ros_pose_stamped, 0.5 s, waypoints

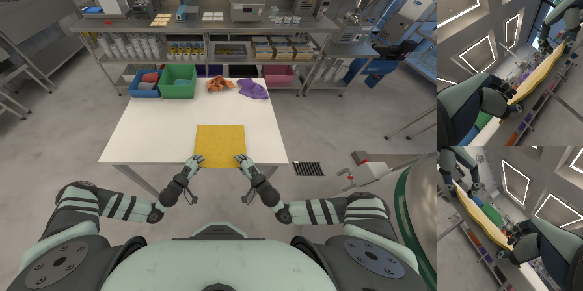R 434 -88 811, 66 36 -66, 59 31 75, 30, tips 13 18 105, 18 68 106, 4 53 106, -11 55 102. L 432 79 812, 65 -36 -66, -58 31 -75, 22, tips 13 -20 105, 17 -54 105, 4 -54 106, -10 -55 102. Base. Head 0 56. Camera 124 0 1412, 56 0 -83, 0 -100 0
right_pose: {position: {x: 0.4337, y: -0.0881, z: 0.8112}, orientation: {x: 0.469, y: 0.782, z: 0.353, w: 0.209}}
right_gripper: {position: 0.0301}
right_thumb: {thumb_x: 0.0127, thumb_y: 0.0180, thumb_z: 0.1047}
right_index: {index_x: 0.0177, index_y: 0.0680, index_z: 0.1058}
right_middle: {middle_x: 0.0039, middle_y: 0.0534, middle_z: 0.1056}
right_ring: {ring_x: -0.0107, ring_y: 0.0549, ring_z: 0.1021}
left_pose: {position: {x: 0.4321, y: 0.0794, z: 0.8124}, orientation: {x: -0.466, y: 0.784, z: -0.355, w: 0.206}}
left_gripper: {position: 0.0219}
left_thumb: {thumb_x: 0.0130, thumb_y: -0.0199, thumb_z: 0.1046}
left_index: {index_x: 0.0171, index_y: -0.0543, index_z: 0.1053}
left_middle: {middle_x: 0.0037, middle_y: -0.0545, middle_z: 0.1056}
left_ring: {ring_x: -0.0102, ring_y: -0.0546, ring_z: 0.1022}
base: {forward: 0.0000, left: 0.0000, turn_left: 0.000}
head: {pan: 0.000, tilt: 0.978}

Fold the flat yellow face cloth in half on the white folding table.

right_pose: {position: {x: 0.4293, y: -0.0903, z: 0.8122}, orientation: {x: 0.469, y: 0.782, z: 0.353, w: 0.209}}
right_gripper: {position: 0.0110}
right_thumb: {thumb_x: 0.0128, thumb_y: 0.0273, thumb_z: 0.1048}
right_index: {index_x: 0.0177, index_y: 0.0565, index_z: 0.1059}
right_middle: {middle_x: 0.0036, middle_y: 0.0420, middle_z: 0.1058}
right_ring: {ring_x: -0.0107, ring_y: 0.0454, ring_z: 0.1022}
left_pose: {position: {x: 0.4291, y: 0.0816, z: 0.8129}, orientation: {x: -0.466, y: 0.784, z: -0.355, w: 0.206}}
left_gripper: {position: 0.0037}
left_thumb: {thumb_x: 0.0131, thumb_y: -0.0290, thumb_z: 0.1047}
left_index: {index_x: 0.0181, index_y: -0.0449, index_z: 0.1054}
left_middle: {middle_x: 0.0037, middle_y: -0.0430, middle_z: 0.1057}
left_ring: {ring_x: -0.0102, ring_y: -0.0451, ring_z: 0.1023}
base: {forward: -0.0001, left: 0.0000, turn_left: 0.000}
